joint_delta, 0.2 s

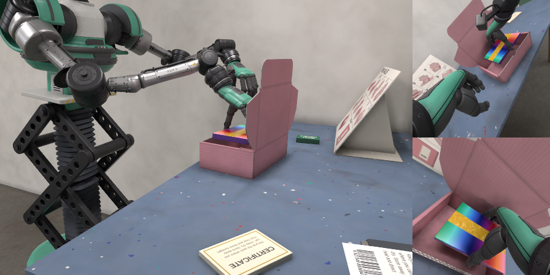R joints 56 9 -48 73 10 -78 53, 648 -42 873, 6 2 -100, 98 -18 6, 96, tips 15 -15 122, 21 107 123, 4 107 125, -12 106 122, -28 102 104. L joints 49 52 -40 103 65 -62 -1, 561 191 932, 8 -5 -100, -81 58 -9, 30, tips 15 -24 125, 21 -69 126, 4 -70 125, -12 -69 121, -28 -71 109. Torso joints 257. Base. Camera 890 -914 1089, -37 89 -25, 92 38 1

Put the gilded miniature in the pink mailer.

R496484492469487525509497t498519504i499485504m500495501r500495501l499500500 L500500500501500500500499t500500500i500500500r500500500l500501500 B500500500
